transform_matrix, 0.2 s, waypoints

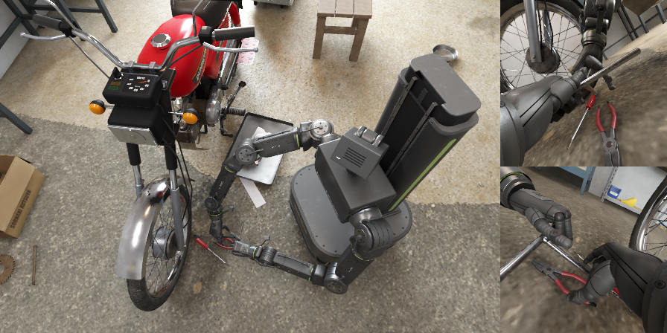R 569 -72 74, -25 25 -94, 59 81 6, 42, tips 13 3 105, 13 78 105, 5 37 62, -9 34 55, -18 33 50. L 539 -23 76, 38 -43 -82, -74 39 -55, 0, tips 53 -81 66, 19 -36 48, 4 -40 53, -10 -36 42, -24 -38 44. Base. Camera 476 394 1551, -8 -47 -88, -95 30 -7
right matrix: -0.769 0.589 -0.248 0.569 0.536 0.806 0.253 -0.072 0.348 0.061 -0.935 0.074; gripper: 0.042; thumb: 0.013 0.003 0.105; index: 0.013 0.078 0.105; middle: 0.005 0.037 0.062; ring: -0.009 0.034 0.055; little: -0.018 0.033 0.050
left matrix: -0.560 -0.736 0.381 0.539 -0.811 0.395 -0.431 -0.023 0.167 -0.550 -0.818 0.076; gripper: 0.000; thumb: 0.053 -0.081 0.066; index: 0.019 -0.036 0.048; middle: 0.004 -0.040 0.053; ring: -0.010 -0.036 0.042; little: -0.024 -0.038 0.044
base: 0.000 0.000 0.000

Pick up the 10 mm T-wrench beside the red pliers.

right matrix: -0.792 0.607 -0.059 0.585 0.569 0.770 0.288 -0.079 0.221 0.194 -0.956 0.067; gripper: 0.027; thumb: 0.013 0.014 0.105; index: 0.013 0.064 0.105; ring: -0.009 0.034 0.056; little: -0.017 0.033 0.050
left matrix: -0.558 -0.738 0.380 0.539 -0.813 0.394 -0.429 -0.023 0.167 -0.548 -0.819 0.077; thumb: 0.053 -0.081 0.067; index: 0.020 -0.038 0.047; middle: 0.004 -0.041 0.048; ring: -0.010 -0.038 0.040; little: -0.024 -0.038 0.043
